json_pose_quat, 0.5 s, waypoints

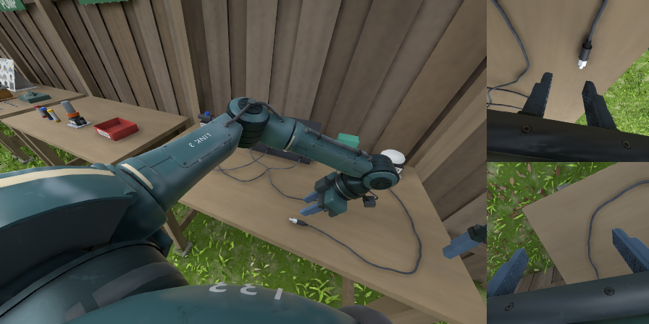R 470 -284 982, 0 0 -100, 0 100 0, 110. L 457 64 926, -8 48 -87, -99 -16 0, 41. Base. Head 35 39. Camera 99 49 1345, 63 45 -63, 58 -82 0
{"right": {"position": [0.470, -0.284, 0.982], "rotation": [0.000, 0.000, -1.000, 0.000], "gripper": 0.110}, "left": {"position": [0.457, 0.064, 0.926], "rotation": [0.165, -0.737, 0.627, 0.193], "gripper": 0.041}, "base": [0.000, 0.000, 0.000], "head": [0.614, 0.684]}

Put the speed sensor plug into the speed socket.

{"left": {"position": [0.439, 0.039, 0.914], "rotation": [0.155, -0.765, 0.592, 0.200]}}
